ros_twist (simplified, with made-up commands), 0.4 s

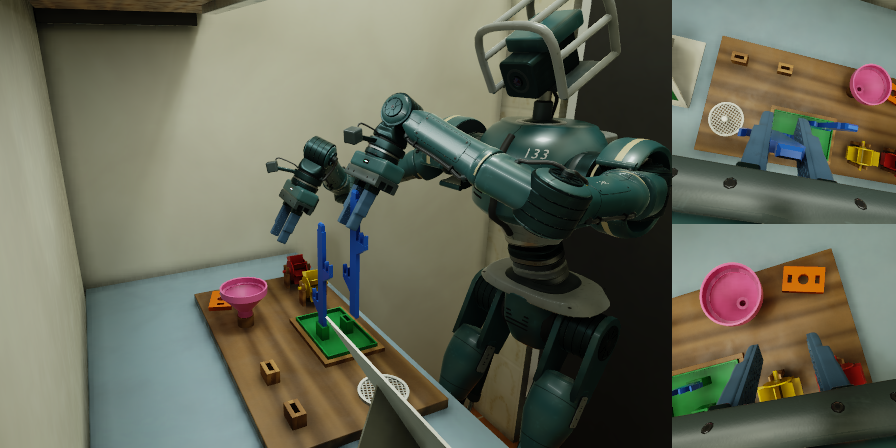R 489 -328 192, 48 -10 -87, -20 -98 0, 46. L 496 -45 304, 49 -7 -87, -15 -99 0, 23. Base. Camera 995 648 588, -53 -78 -32, -83 56 0

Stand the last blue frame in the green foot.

right_twist: {linear: {x: 0.000, y: 0.000, z: 0.000}, angular: {x: 0.00, y: 0.00, z: 0.00}}
right_gripper: {position: 0.046}
left_twist: {linear: {x: -0.077, y: -0.157, z: -0.015}, angular: {x: 0.00, y: 0.00, z: 0.00}}
left_gripper: {position: 0.000}
cmd_vel: {linear: {x: 0.000, y: 0.000}, angular: {z: 0.000}}
